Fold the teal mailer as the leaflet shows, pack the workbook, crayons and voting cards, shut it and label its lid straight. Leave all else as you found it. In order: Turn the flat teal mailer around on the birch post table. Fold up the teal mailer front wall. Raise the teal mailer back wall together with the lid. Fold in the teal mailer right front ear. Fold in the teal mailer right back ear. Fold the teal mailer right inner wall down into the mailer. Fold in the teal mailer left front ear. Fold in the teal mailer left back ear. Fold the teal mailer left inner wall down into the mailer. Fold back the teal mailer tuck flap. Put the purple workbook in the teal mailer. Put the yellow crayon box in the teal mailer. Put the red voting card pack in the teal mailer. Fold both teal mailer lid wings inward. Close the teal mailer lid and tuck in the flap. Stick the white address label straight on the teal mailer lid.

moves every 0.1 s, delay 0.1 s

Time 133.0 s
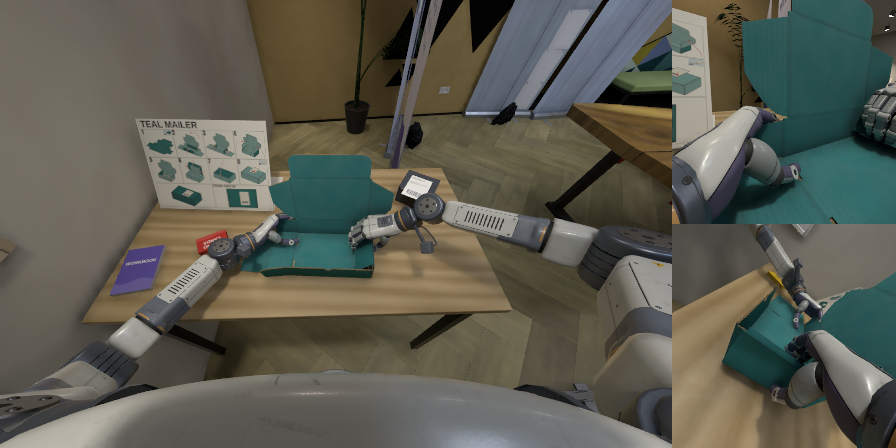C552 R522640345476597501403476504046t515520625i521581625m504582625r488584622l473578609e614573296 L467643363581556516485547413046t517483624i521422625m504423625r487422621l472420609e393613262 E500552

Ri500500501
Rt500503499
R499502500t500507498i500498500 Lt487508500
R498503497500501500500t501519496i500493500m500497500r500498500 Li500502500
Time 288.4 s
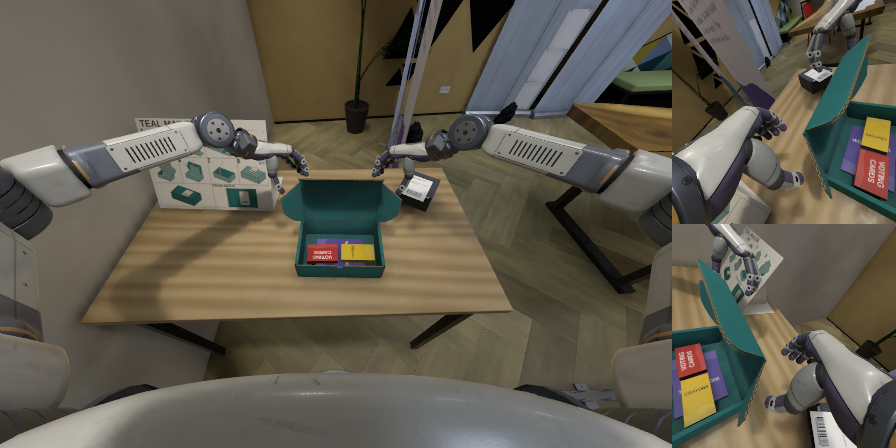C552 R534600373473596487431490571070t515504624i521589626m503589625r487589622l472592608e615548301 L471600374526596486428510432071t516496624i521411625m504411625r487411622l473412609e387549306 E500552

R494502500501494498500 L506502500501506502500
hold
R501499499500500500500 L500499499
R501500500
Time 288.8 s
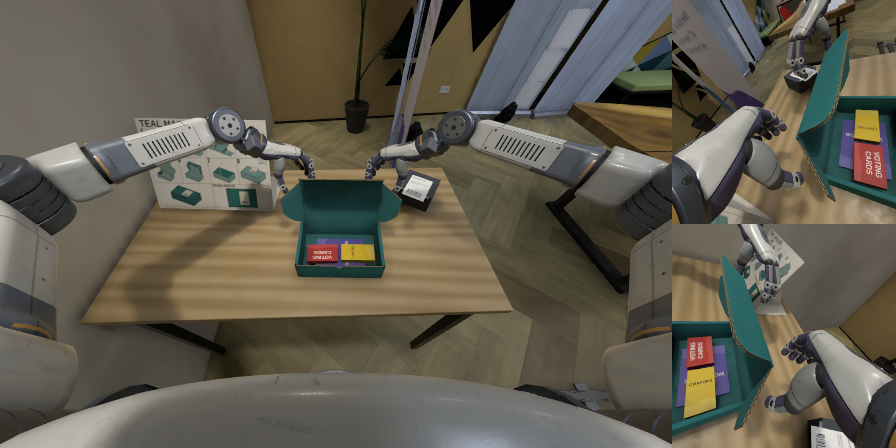C552 R531601373477596486424492565070t515504624i521589626m503589625r487589622l472592608e613549302 L473601374522596485421508439071t516496624i521411625m504411625r487411622l473412609e389550307 E500552

hold
R499500494501500500500 L501500494502500500500
R496498481504500500500 L504498481504500500500
R492496475505500500500 L509496475504500500500
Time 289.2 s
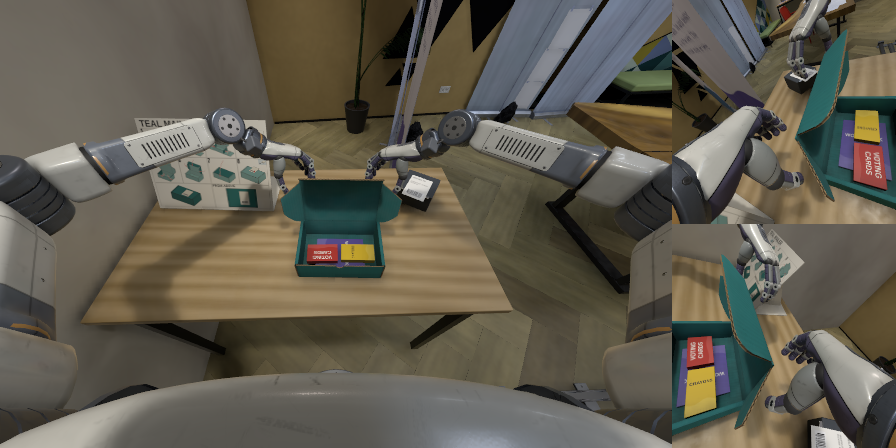C552 R531601371477597487424491565070t515504624i521589626m503589625r487589622l472592608e615548300 L474601372522597487422509439071t516496624i521411625m504411625r487411622l473412609e387549304 E500552

R488496478 L513496478e494492495
R484498486e499492501 L515499485t500499500e500492501
R482500492 L517501492500500500500
R485501490503500501500 L514501490503501498500
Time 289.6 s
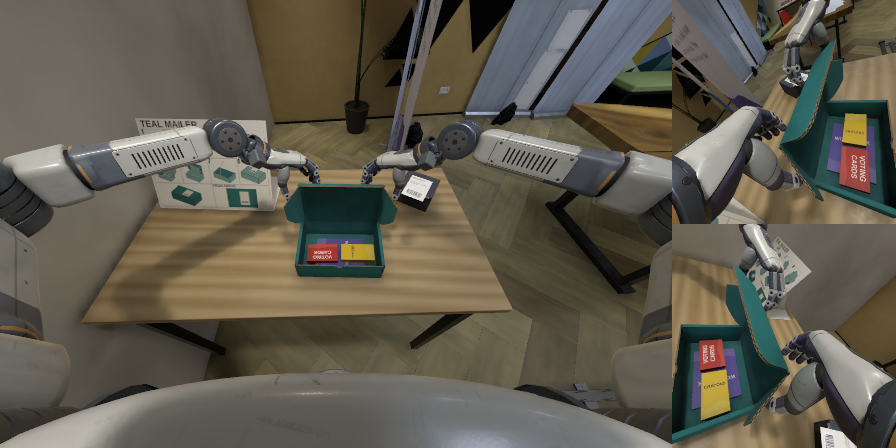C552 R527600364477597491424488564071t513503624i521589626m503589625r487589622l472592608e617547299 L478600365522597490422511439072t514497624i521411625m504411625r487411622l473412609e385547304 E500552

R492502481509499504500t503503501 L507502480509501495500t502497500
R498504473513498506500t504504501 L501504473513502494500t502495500
R500506471514498506500t505505501 L499506472514503493500
R500509474514497506500t505506501 L499509474514503493500t503495501
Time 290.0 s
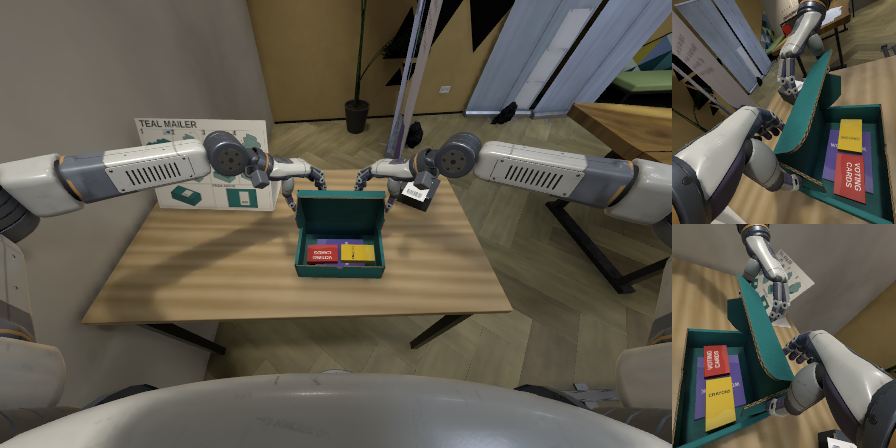C552 R523601356472596504424476560073t512501624i521589626m503589625r487589622l472592608e623548292 L482601357528596502421524444073t513498624i521411625m504411625r487410622l473412609e379548298 E500552

R500512476514496506500t506506501 L499511475514503494500t504495501
R500515476514496506500t505506501 L499513476513504494500t504495501
R500516476514495506500 L499516477513505494500t505495501
R500517478514494505500t504505500 L500518479513506494500t505496501
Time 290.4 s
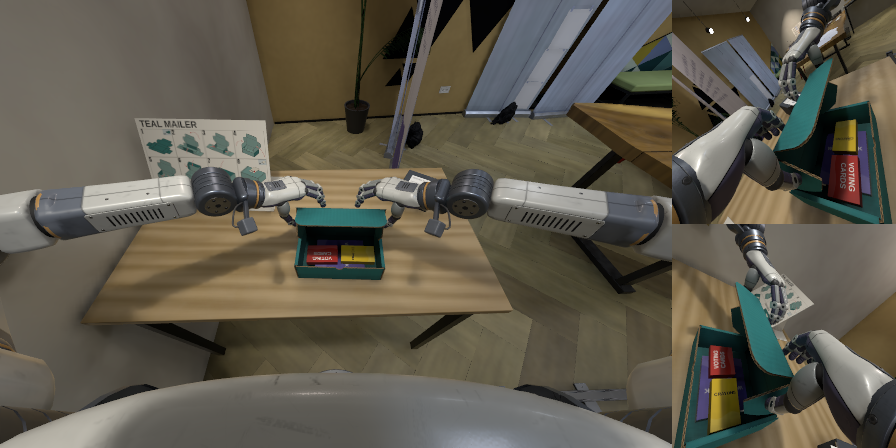C552 R523605347465592520424460551071t515503625i521589626m503589625r487589622l472592608e627552285 L481605348536592518421540453070t513496624i521411625m504411625r487410622l473412609e374553291 E500552

R499519480513494504500t504505500 L500519481513506495500
R500521482513494504500 L499521483513506496500
R500522485513493504500 L498523484513506496500t504497500
R500518489510495503500 L499518488510505497500t503498500
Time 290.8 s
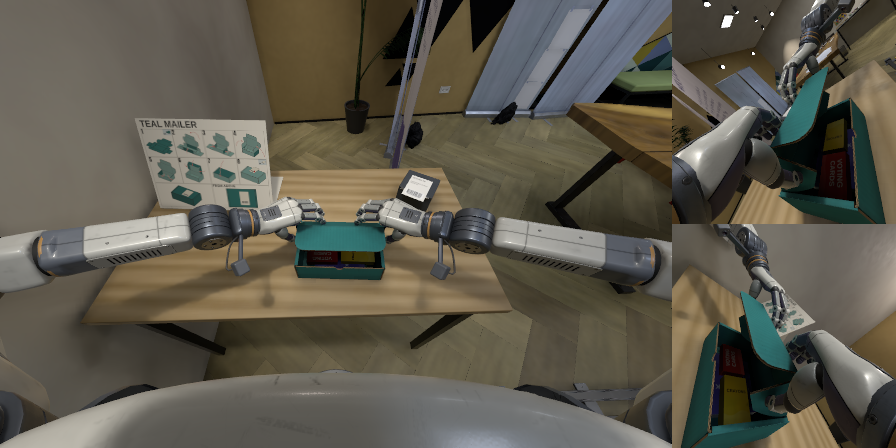C552 R523613338456583535422445532068t516506624i521589626m503589625r487589622l472592608e631564274 L481613339546583533421555472069t515494625i521410625m504411625r487410622l473412609e370565280 E500552

R500510495505498501500t502502500 L500510495505503499500
hold
Lt502499500i500501500
hold
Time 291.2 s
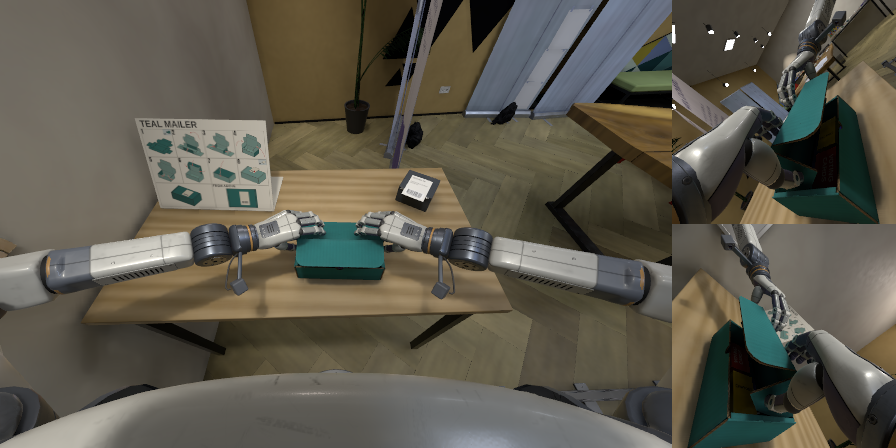C552 R522616336454579539422442525068t517506624i521589626m503589625r487589622l472592608e631567273 L481616337548579537421558479070t516495625i521410625m504411625r487410622l473412609e370567279 E500552

Rt501501500 L499501500500498498500t501499500
Rt500501500 L497503499501496495500
R500500500 L495505498503494493500
L494506498503494492500
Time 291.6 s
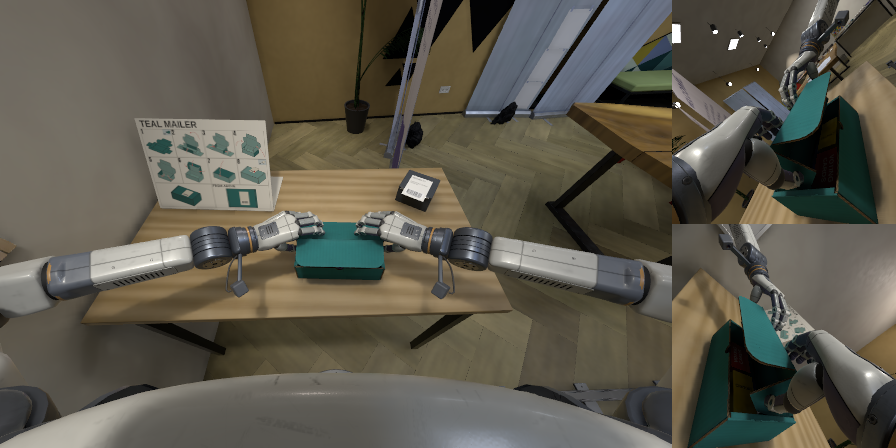C552 R522616336454580539422442526069t517505624i521589626m503589625r487589622l472592608e631567273 L481617337550578539424560477070t516495625i521410625m504411625r487410622l473412609e369571276 E500552

R501498500499502500500 L494506499502494492500t500499500
R504493500497505499500t500501501 L495506501502493491500i500502501
R506488499494509498500 L496506501502493491500i500503501
R508484497491513497500 L496506500502493491500
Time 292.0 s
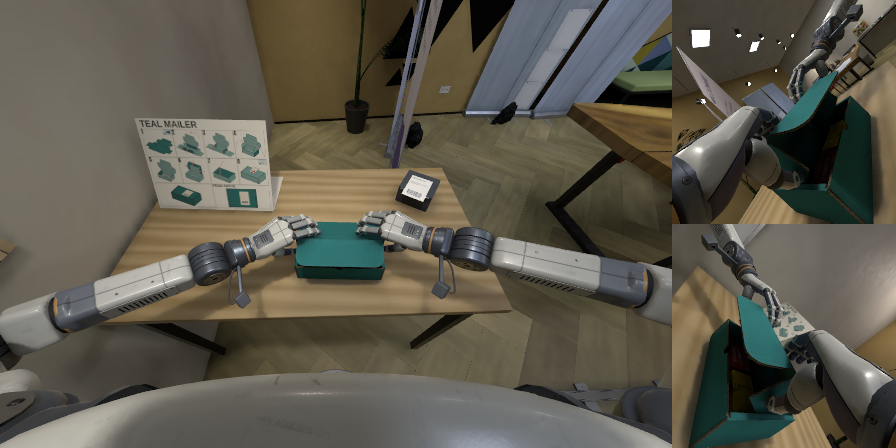C552 R524614336457581539423444531071t515503625i521589626m503589625r487589622l472592608e632569269 L479619336556569547436571472071t516495624i521408625m504411625r487410622l473412609e370586262 E500552

R508483496490515497500t500502500 L497506500501492491500i500504500
R507482496490516497500t499500500 L496507501500491491500i500504500
R504483495490516496500 L497506502500493493500i500504500
R501484493490516496500 L498505501500496496500t500501500i500504500
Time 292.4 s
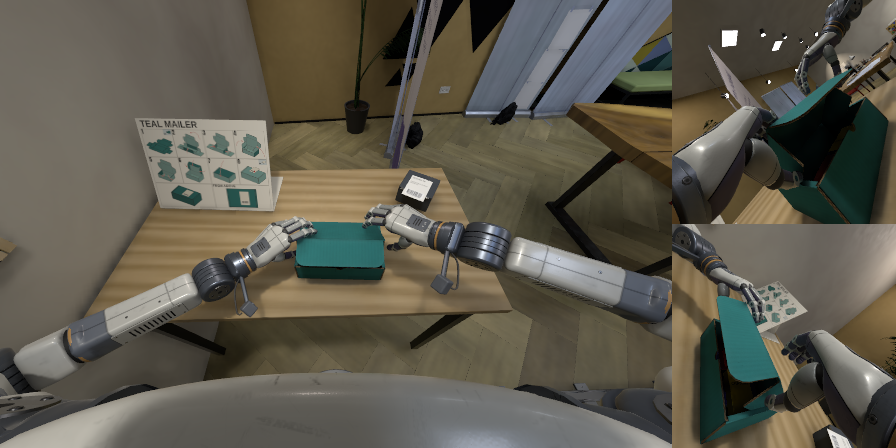C552 R527608334467588535429452552069t516505625i521589626m503589625r487589622l472592608e632572265 L477620337558561553447578467069t515494624i521410626m504411625r487410622l473412609e374595254 E500552

R497486495490515497500 Lt500503500
R494488501490515497500t500499500 Lt500505500
R491492504490516496500e479515534 Lt500506500
R487496503490516496500 Lt500507500
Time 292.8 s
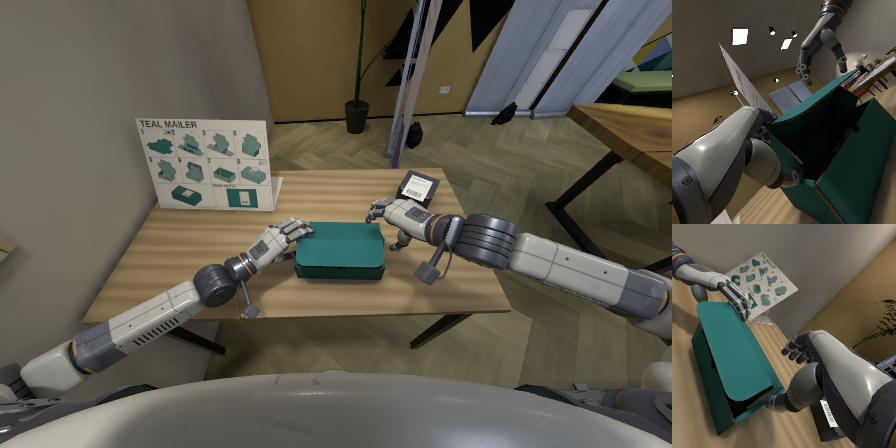C552 R527602332478594528442465573069t515505625i521589626m503589625r487589622l472592608e628577271 L477620337558559555451580466066t515492624i521411625m504411625r487410622l473412609e375597251 E500552

R484499499490515496500
R481502494490515496500 Lt500508499
R480504492490515496500 Li501503500
R481504493490515496500 Lt500509499
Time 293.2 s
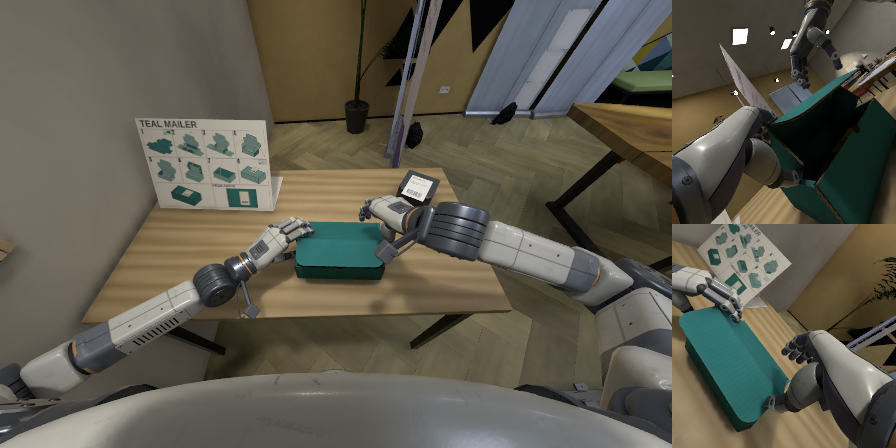C552 R520601331488598517460479589070t515504625i521589626m503589625r487589622l472592608e615584288 L477620337558559555451580466066t515492625i521411625m504411625r487410622l473411609e375597251 E500552

R481505495490515496500 Lt499510499
R481507498490516496500 Li500502500
R481508500490516496500e458503525 Lt499510499
R481509500490515496500e461499522 Lt499511499
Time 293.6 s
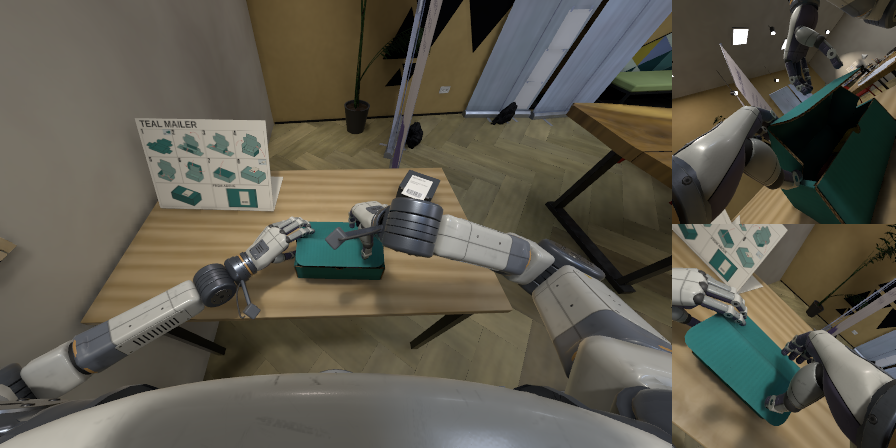C552 R512604328496600504481495598070t515504625i521589626m503589625r487589622l472592608e596590301 L477620337559559555451580466067t515493624i521412625m504411625r487410622l473411609e375598251 E500552

R483508500491513496500e467497518
R487507500493510497500e478493514
R492504501495507498500e488491511 L500504501500500501500t499512499
Li500501500
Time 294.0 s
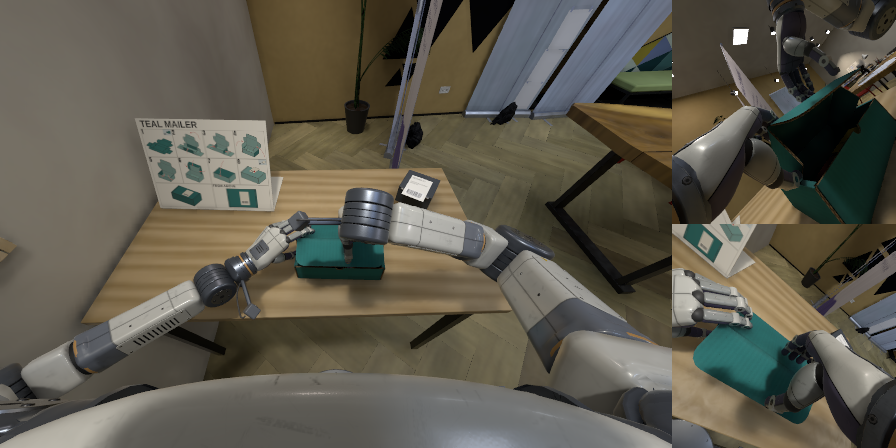C552 R505607328500600492500508600070t515504625i521589626m503589625r487589622l472592608e582589309 L477620337559559555452580466068t515493624i521412625m504411625r487410622l473411609e375598251 E500552

hold
hold
R500505499506500500500e506495501
R500509498512500501500e510491501 Li500500501
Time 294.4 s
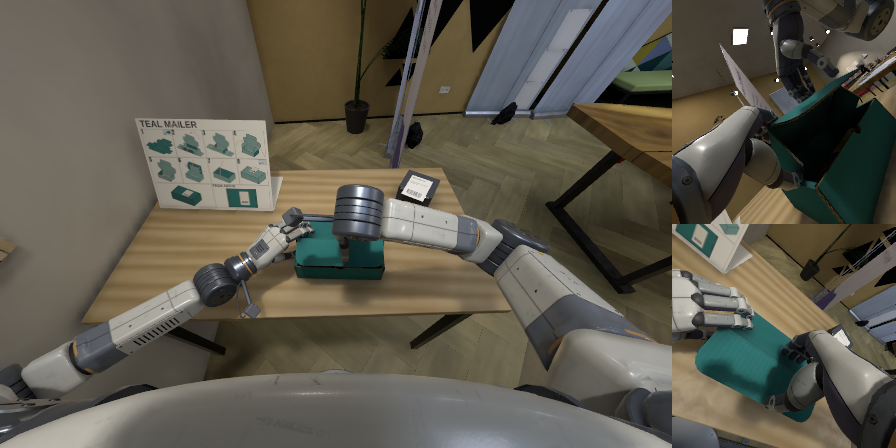C552 R505607328501600491503509600070t515504625i521589626m503589625r487589622l472592608e582587310 L477620337558559556451580466068t516494624i521412625m504411625r487410622l473411609e375598251 E500552

R500510499516500501500e510494500 Lt498511499
R500510500517500501500
R500510502517500501500t500502500i500498500m501499500 Lt498510499i500500499
R500510504515499501500t500506500i500496500m501498500 Lt499502500i500499499m500501500
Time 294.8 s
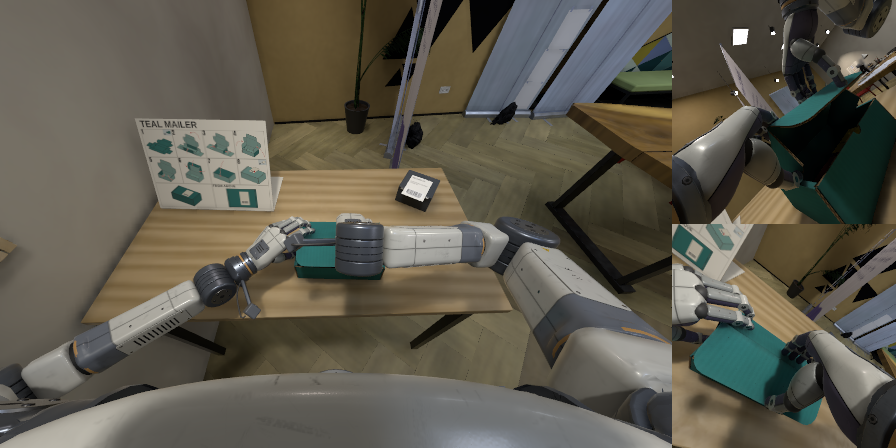C552 R505612328499599514503486599070t515504625i521589626m503589625r487589622l472592608e585586310 L477620337558559556451580466068t515494624i521411626m504411625r487410622l473410609e375598251 E500552

R500510507511499500500t500507500i500496500 Lt500495500i500501500m500502500
R500511509508500500500t500505500m500497500r500493500l500495501 Lt500492500i500504500m500503500
R501511512t500505500i500497500m500497500l500492501 Lt500496500i500503500r500506500l500504500
R501510514t501505500r500493500 Li500505500m500503500r500508500l500506500
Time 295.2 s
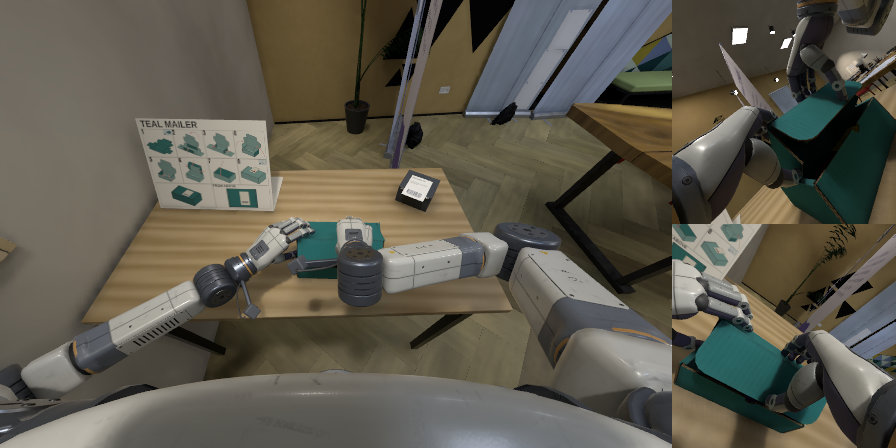C552 R505615331499596530503471596066t514506625i521586625m504586625r487586622l473588609e587587308 L477621337558560556451580465063t515489624i521411625m504413625r487411622l473410609e376598251 E500552

R501509517497500500500l500497500e505496500 L501501501t501500500m500503500r500508499l499506500
R500509517493500500500t501504500i500499500r501500500l500499500e504495501
R500509513491500500500t501503500i500501500e502497501 Lt501501500i500503500r500502500
R500509507492500500500t501503500m500500501e501499500
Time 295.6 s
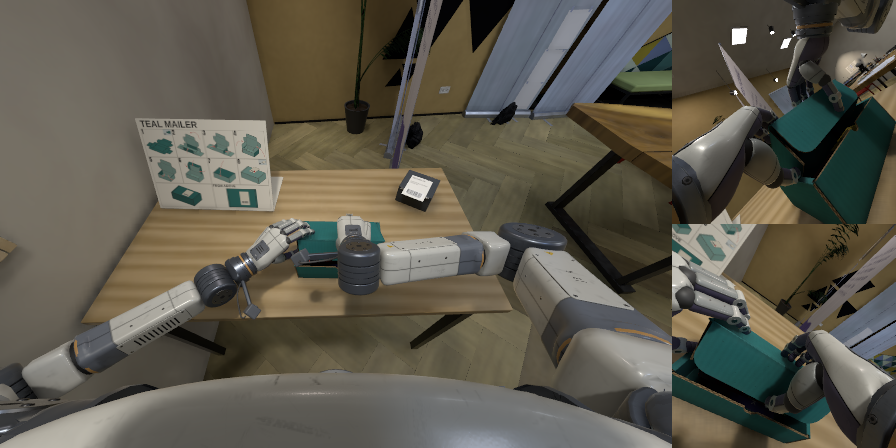C552 R505618337499597525503475597066t515504625i521585625m504585625r487582622l473584609e588586308 L477621337558560556451580466060t514489624i521412625m504416625r487419621l472418610e375598251 E500552

R500509502496501500500t501503500r499500500 Li500501500
R500511498500500500500r499500500
R500512496t501504500m500498500 Lt501502500
R501511496 Lt501508500i500497500m500495500r500490500l500491499
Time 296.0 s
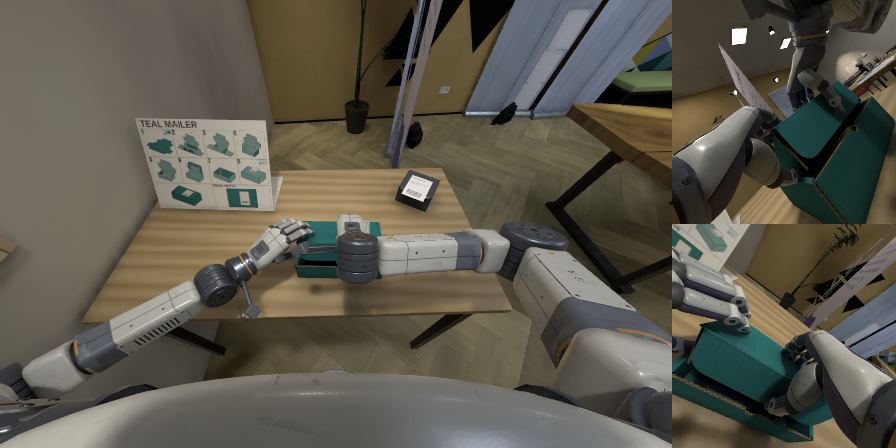C552 R505621337499598522502478598071t515501624i521586625m504588625r487583622l473583609e588587308 L477621337558560556451580466059t514488624i521414625m504416625r487420622l472418609e376598251 E500552

R501510495 Lt501510500
R500509495r500501500 Lt501511500
R500507496i500499500 Lt501511499m500498500
Lt501512499
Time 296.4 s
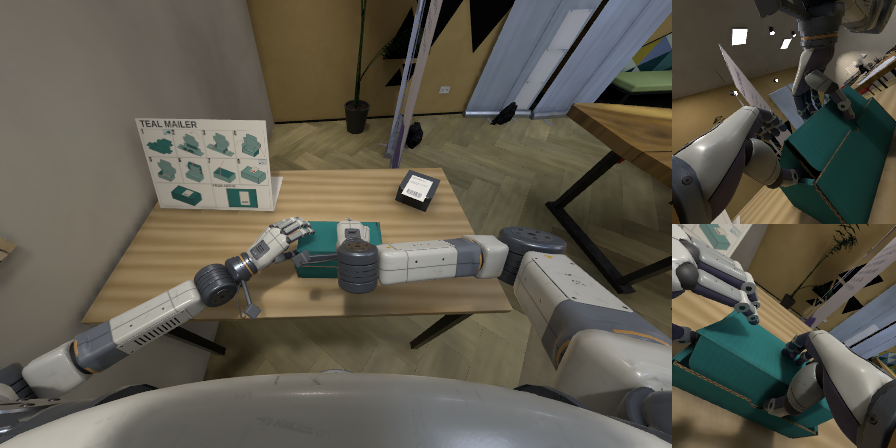C552 R505623335499597522502478597074t515500624i521588625m504590625r487585622l473583609e588588307 L477621337558559556451580466064t514490625i521411625m504411625r487411622l472409608e375598251 E500552

R500505499 Lt502512499
Lt502513499
Lt502514499
Lt502514499
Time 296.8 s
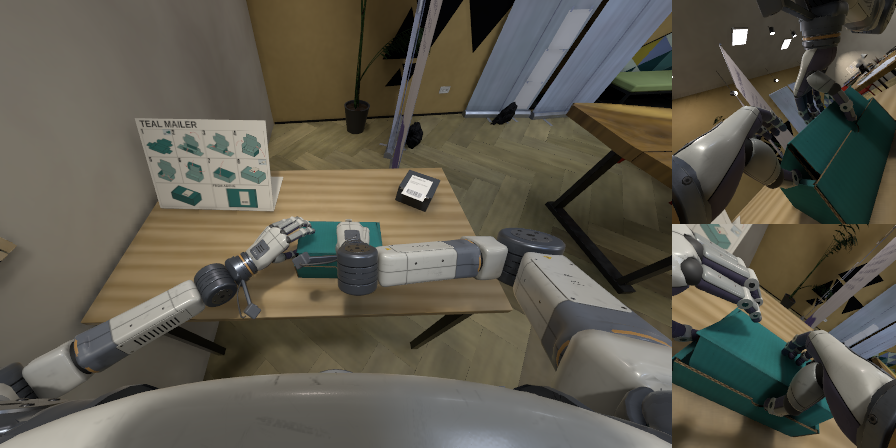C552 R505624335499597522502478597074t515501624i521589625m504591625r487585622l473583609e588588307 L477620337558559556451580466066t514492624i521411625m504411625r487410622l472409608e375598251 E500552

Lt502514499
R500503498495501500500t500503500 Lt502514499
R500503497491501500500 Lt502515498
R500503496488500499500
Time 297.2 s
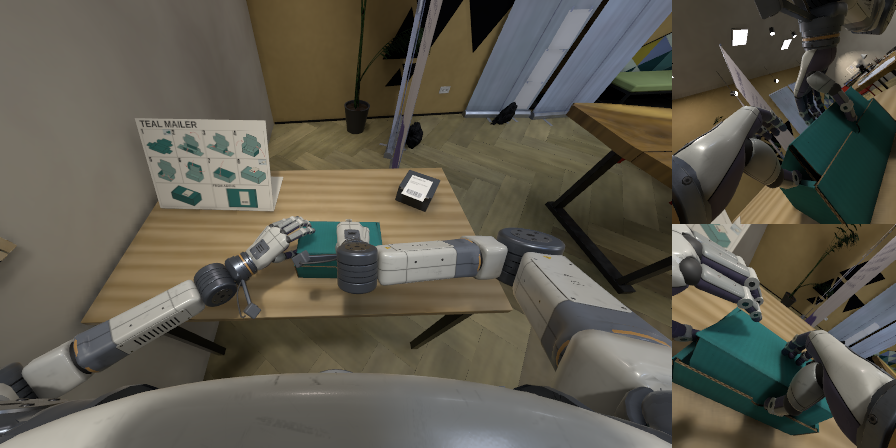C552 R505624335499598518503482598073t515503624i521589625m505592625r487585622l473583609e588588307 L477620337558559556451580466068t515493625i521411625m504411625r487410622l472409608e375598251 E500552

R500502494487500499500 Lt502516498
R500503492486500500500i500500501m499497500r500505500l500508499
R499506491486500500500i500501500m500497500
R499507491487500499500e498500501
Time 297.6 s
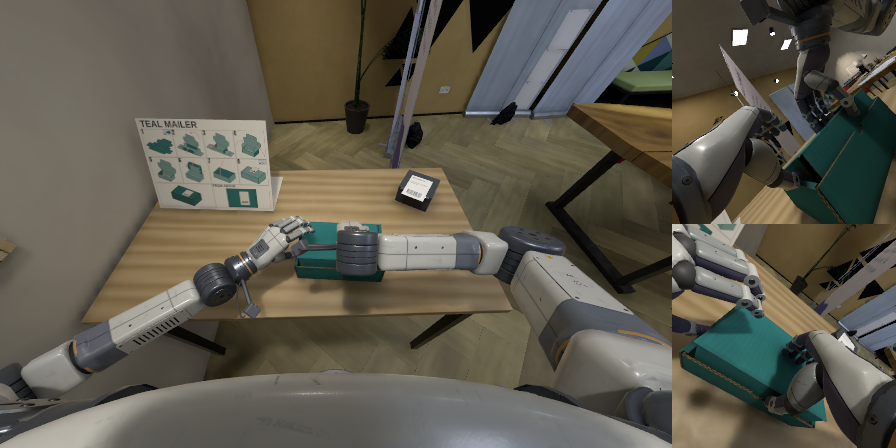C552 R505624332500600504503496600073t515504624i521590626m504594625r487587622l472589609e587588307 L477620337558559556451580466069t515495625i521411625m504411625r487410622l472409608e375598251 E500552

R499507491487500499500m500494501e498500501
R499506492487500499500m500493500e498501501 Lt501514497
R499507494487500500500m500492500 Lt501514497
R499505498491500500500m500494500
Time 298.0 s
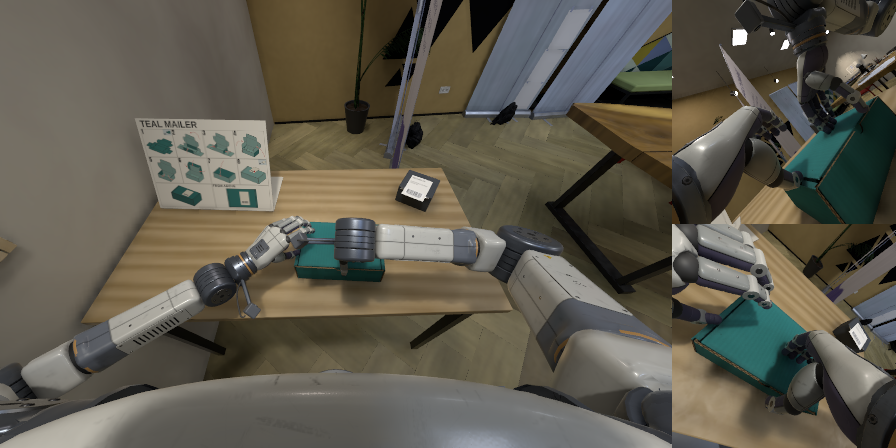C552 R505626328501599485503515599070t515504624i521591625m504588625r487590622l473591608e586588308 L477620337558559556451580466069t515495624i521411625m504411625r487410622l472409608e375598251 E500552

R500503499495499500500m500499500 Lt501512498
Ri501498501m500502501 Lt501510498
Ri501497501m500503501
Rm500502500
Ri501496501 Lt501512498
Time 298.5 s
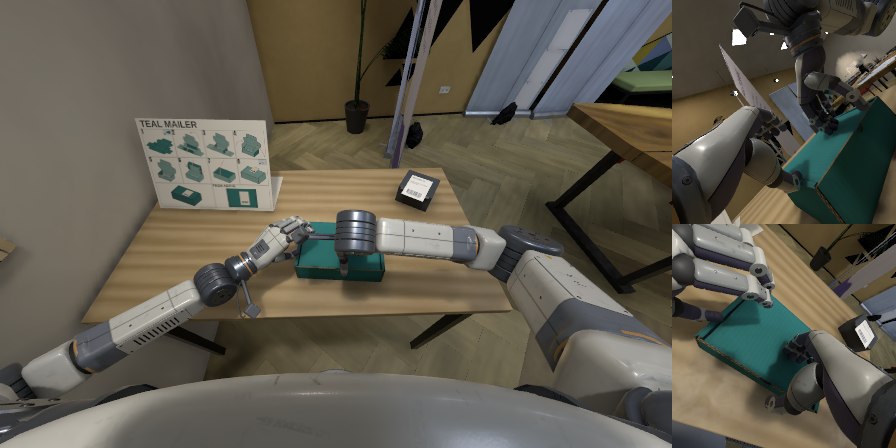C552 R505626328500599483503517598071t515504624i521591626m504589625r487590622l473591608e586588308 L477620337558559556451580466069t515495622i521411625m504411625r487410622l472409608e375598251 E500552

Rm500501499
Ri501496501m500501500
Ri501495500
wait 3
Ri500496500
hold
R500498499t500512501i500489500m500490500r500491500l500489501
R503487499t500514500i500487500m500488500r500488500l500486501
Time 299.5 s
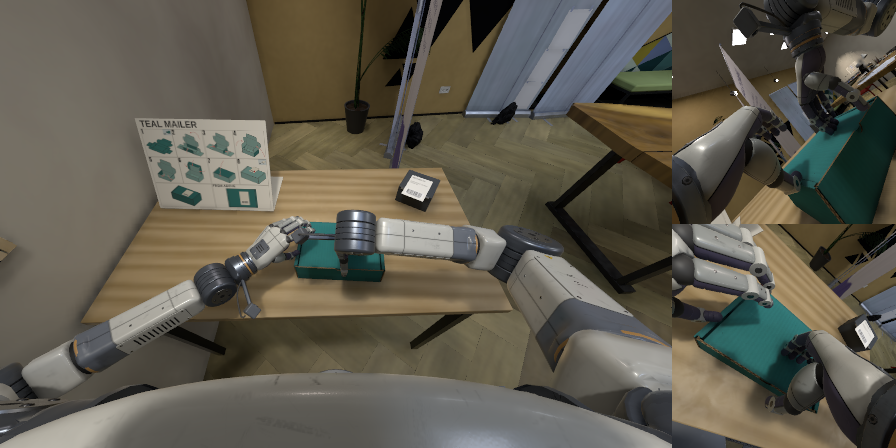C552 R505626328501598483503517598069t515505624i521586625m504590625r487590622l473591608e586588308 L477620337558559556451580466069t515495622i521411625m504411625r487410622l472409608e375598251 E500552

R509476503501501499500t500513500i500488500m500488500r500488500l500488500
R519475512506504498500t500510500i500488500m500488500r500488500l500490500
R526481520510507497500t500509500i500495500m500489500r500489500l500496500
R530493525512509496500i500495500m500495500r500495500l500496500
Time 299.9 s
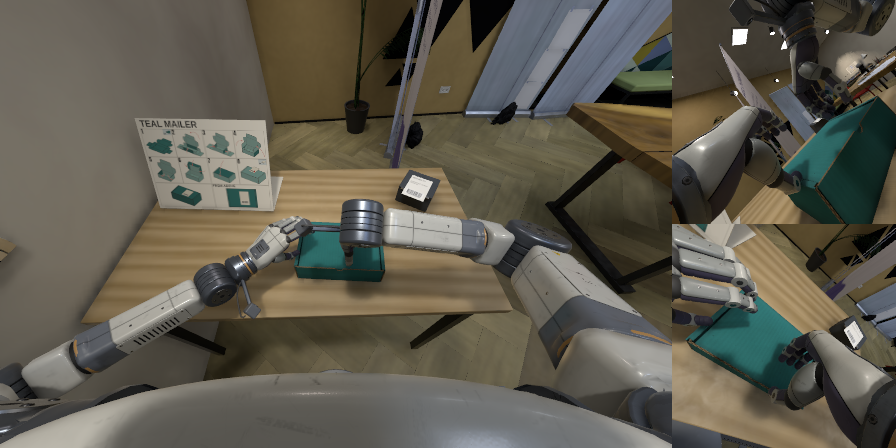C552 R509618330502599486505514599040t515519624i521572625m504575625r487576622l473576609e589585308 L477620337558559556451580466069t516495622i521411625m504411625r487410622l472409608e375598251 E500552

R530500528514509496500t500503500m500496500r500497500l500497500e520490494
R530503528515509496500t499500500m500499500
R530503528515509496500t500507498i499495499m500496499l500498500 L500505500499500501500
R530504527514509496500t500502500i499499500m500499500r500499500 L501505501496501503500
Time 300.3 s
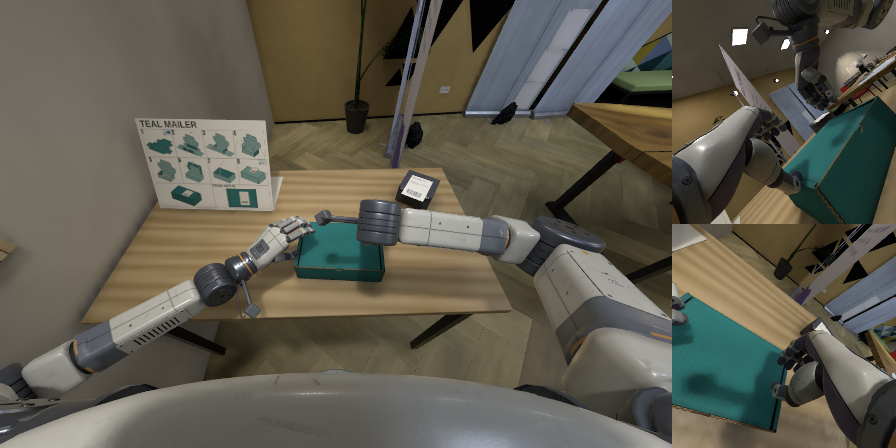C552 R524617343508599508520491597028t515525624i521567625m504568625r487569622l473571609e599581305 L477620337558559556451580466069t516495622i521411625m504411625r487410622l472409608e375598251 E500552

R529504528515509496500i500501500 L502506503493501506500
R529505529515509496500t500498501 L502506504490501509500
R529505528515509496500e510498494 L503507504489501510500
R530504528515509495500 L503507504488502511500e502498516
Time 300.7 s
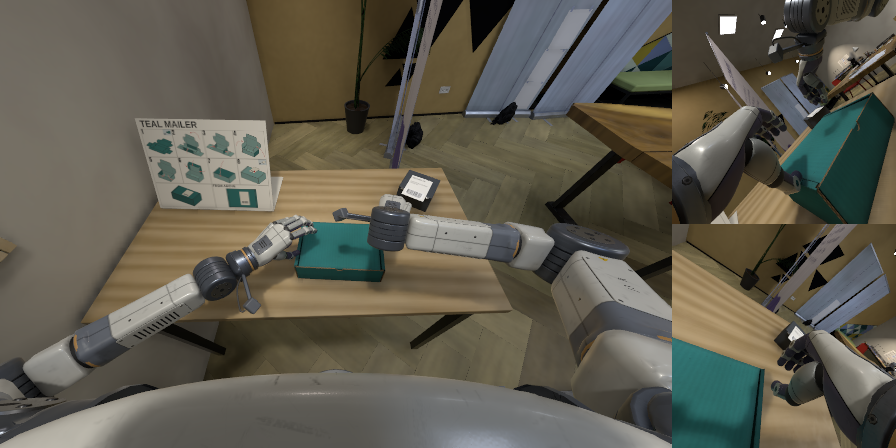C552 R537619356516595527532469590025t515527624i521567625m504567625r487568622l473570609e604580301 L478621338553570548443571459069t516494622i521411625m504411625r487410622l472409608e376598254 E500552

R529503528515509495500 L503507504488502511500e502496520
R530504529515509496500 L503507504488502511500e503497521
R527505526513508497500 L503507504488502511500e505499522
R521504520510506497500 L504507504488501511500e507499523
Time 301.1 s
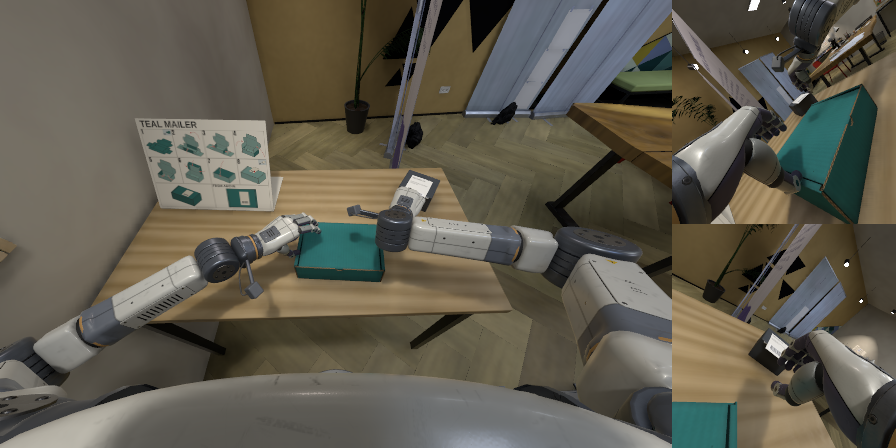C552 R549620367525587543539451578025t515527624i521567625m504567625r487568622l473570609e605580300 L479622339543583536433556451068t516494622i521411625m504411625r487410622l472409608e377597261 E500552

R513502514507504498500 L504507503488501511500e509499524
R506501507504502499500 L503507503488502511500t500511499
L503507504488502511500
L503508504489502511500t500510499
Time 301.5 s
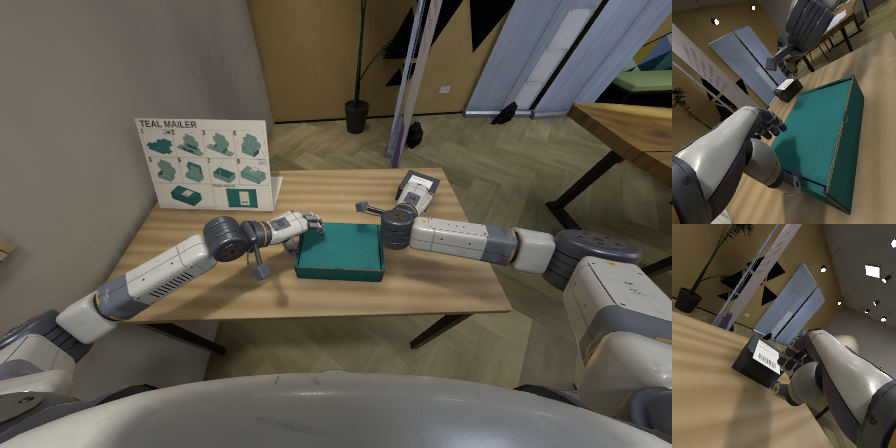C552 R556620374531581550543441569025t515527624i521567625m504567625r487568622l473570609e606581299 L481624340529594520424535445070t516496622i521411625m504411625r487410622l472409608e381596272 E500552

L504507504489502511500
L504507504488501510500t499509499
L503506504489501509500t498508499
L502505503492502508500t498506499
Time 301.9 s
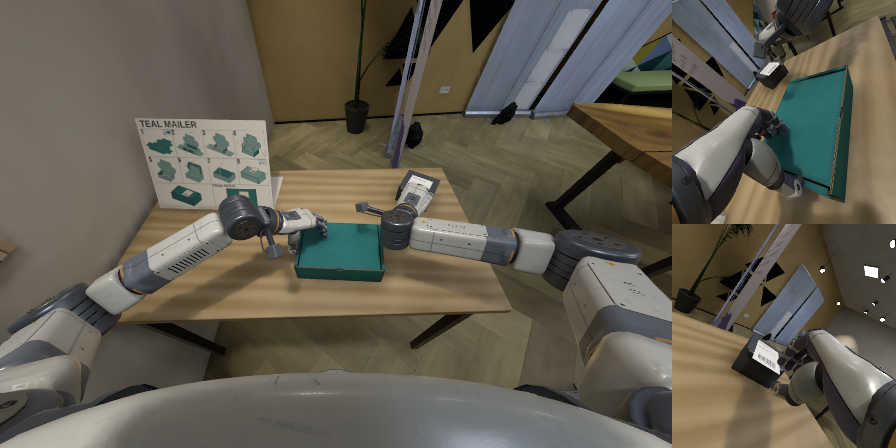C552 R556620374531581550543441569025t515527624i521567625m504567625r487568622l473570609e606581299 L482626342514599503419513443076t516502621i521411625m504411625r487410622l472409608e387595283 E500552

L502503502495501505500t499498501
L502503501t500492503
L501506500499500501500t501490503
L500507500t501492502
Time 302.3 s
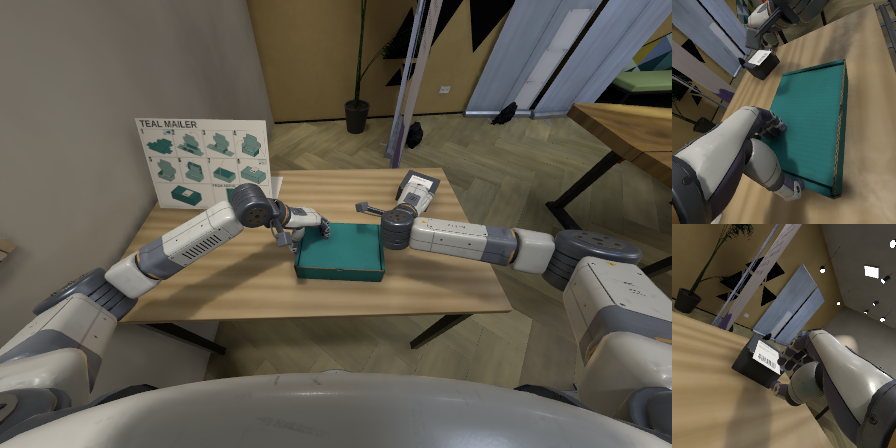C552 R556620374531581550543441569025t515527624i521567625m504567625r487568622l473570609e606581299 L483628342506600495418502443077t514503622i521411625m504412625r487410622l472409608e391595288 E500552

L500508500
Lt500493501
Lt500492501m500499501
Lt500491501m500498501
Lt500490501
Lt500489501m500498502
Lt500489501
R500501502 Lt500488501
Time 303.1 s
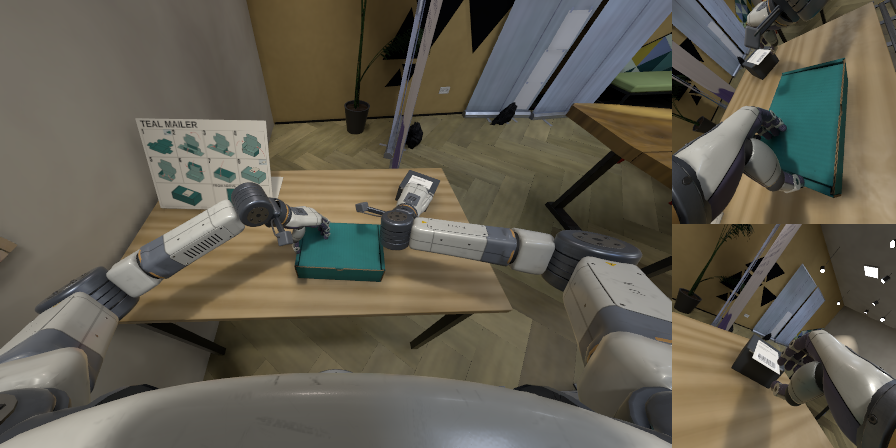C552 R556620374531581550542441569025t515527624i521567625m504567625r487568622l473570609e606581300 L483628343505600495417501444074t515500624i521411625m504411625r487410622l472409608e392595289 E500552

R500502503 Lt500487500
Lm500498501
Lt500486500
hold
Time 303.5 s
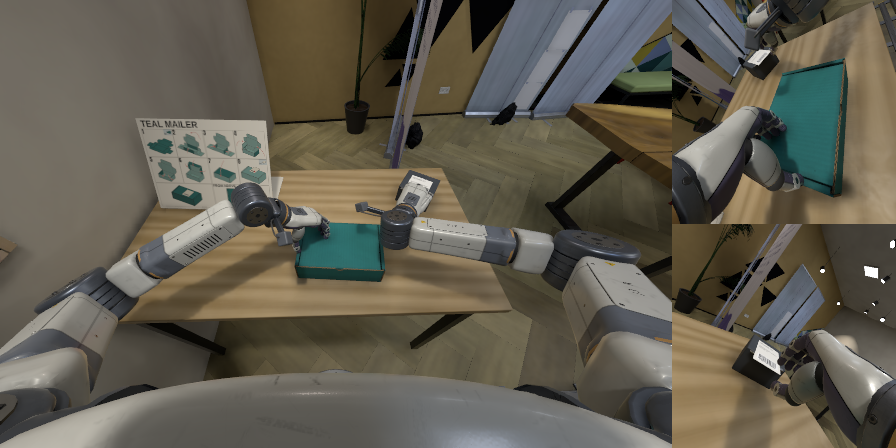C552 R556620374531581550542441569025t515527624i521567625m504567625r487568622l473570609e606581300 L483628343505600495418501443071t515497624i521411625m504411625r487410622l472409608e392595289 E500552

hold
R501504504502500498500
R503507506506500496500 Lt500490501m500497501
R504511509509500494500 Lt500491501
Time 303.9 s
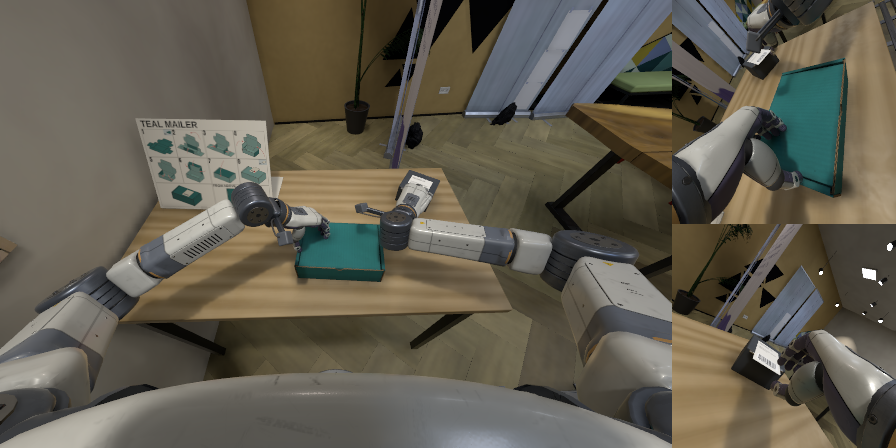C552 R556621375532579552541438567025t515527624i521567625m504567625r487568622l473570609e605581300 L483628343505600494418501443069t515494624i521411625m504411625r487410622l472409608e392595290 E500552

R505514511512500493500
R505515513513500493500
R505516513513500492500 Lt500492500
R506515514513500492500
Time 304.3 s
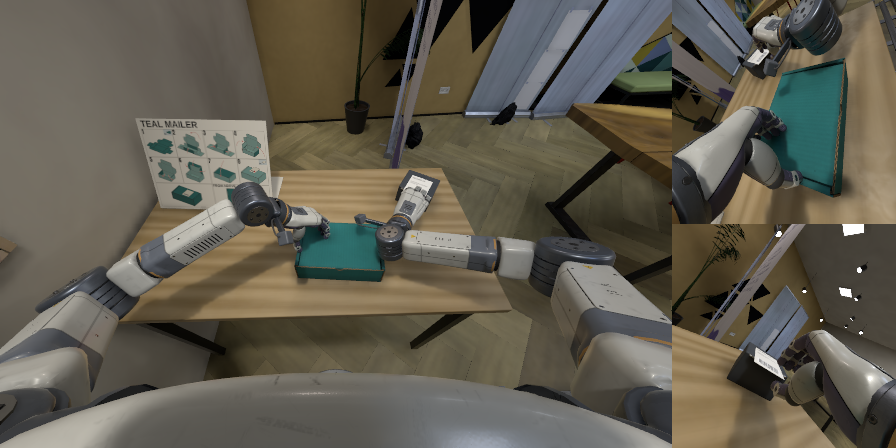C552 R559626380540565565534424555025t515527624i521567625m504567625r487568622l473570609e602586300 L483627343505600494418501443068t515494625i521411625m504411626r487410622l472409608e392595290 E500552

R507514515512500493500 Lt500493500
R509510517508500495500
R515515518502500496500e496501503 Lt500496501m501499500
R499507504498499501500 L501503507499500500500t502500501
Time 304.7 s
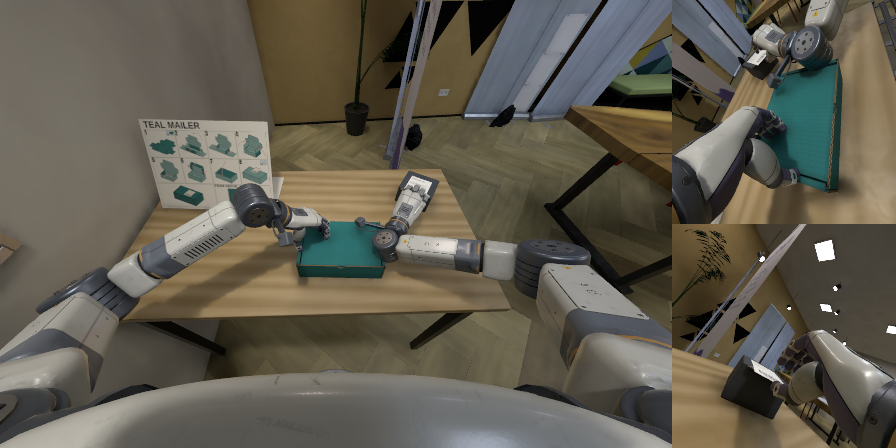C551 R561626386544551574529414542025t515527624i521567625m504567625r487568622l473570609e598589303 L483628344505600495418501443065t513489624i521411625m504408626r487410622l472409608e393595291 E500552

Lt502501500m500501499
L501503505t502502500
hold
Lt502502500m500501500
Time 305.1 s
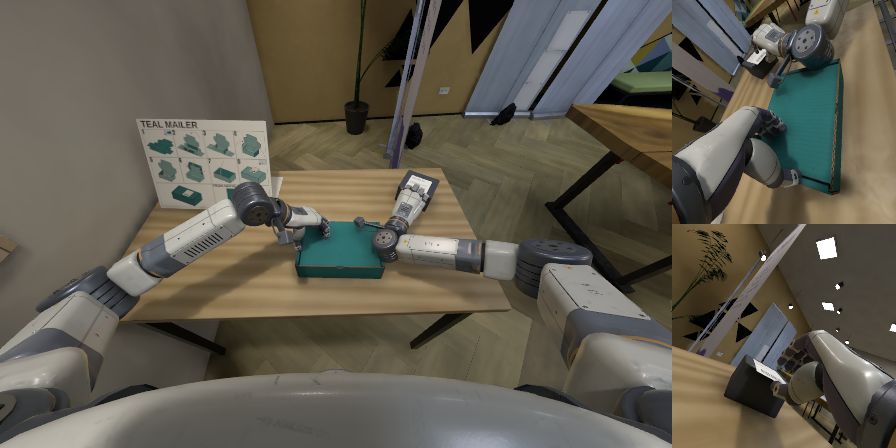C551 R559626385543552574529415543025t515527624i521567625m504567625r487568622l473570609e597589302 L482627343504600494418500443066t514491625i521411625m504410625r487410622l472409608e392595291 E500552

R500500504499500500500 Lt502503500
R501496503 Lt502504500
R501494502500500500500 Lt501504500
R501494501
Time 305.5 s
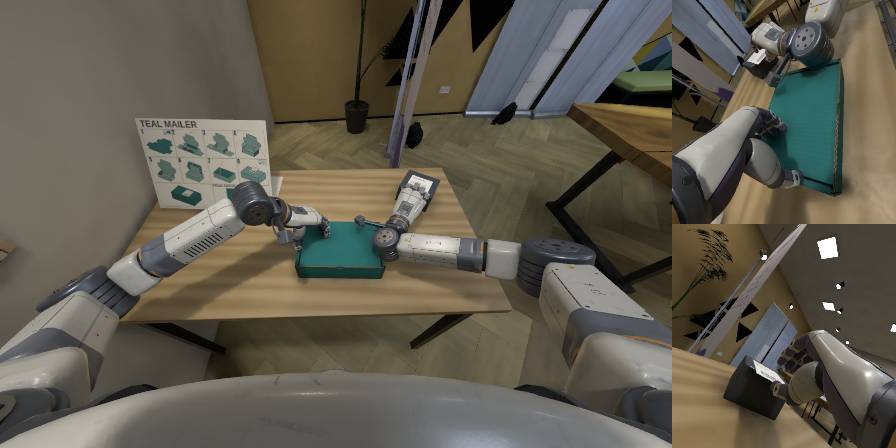C552 R559625385543553573529415544025t515527624i521567625m504567625r487568622l473570609e598588300 L483627343505600494418500443068t517494625i521411625m504410625r487410622l472409608e392594289 E500552

Lt499503500
hold
Lt499504499
hold
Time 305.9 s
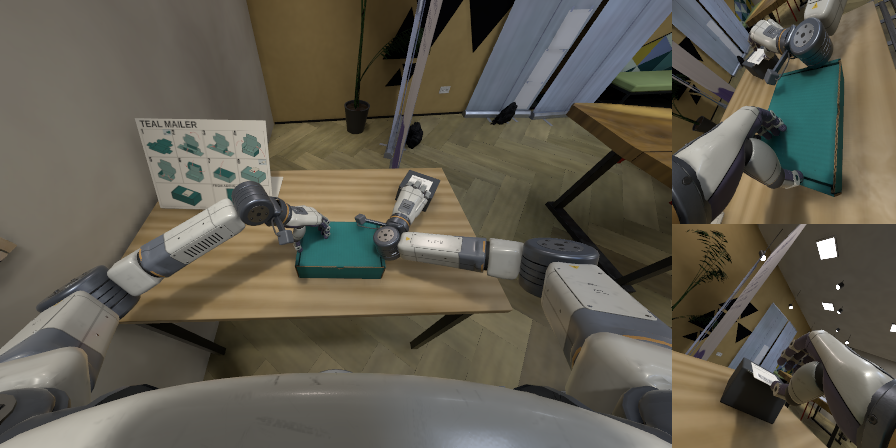C552 R560623385543552574529415543025t515527624i521567625m504567625r487568622l473570609e598588301 L483627343505600494418500443069t516495625i521411625m504411625r487410622l472409608e392594289 E500552

R500500500498500501500
R501500499495500502500 Lt498503500
R502501499492500503500
R503503499488500505500
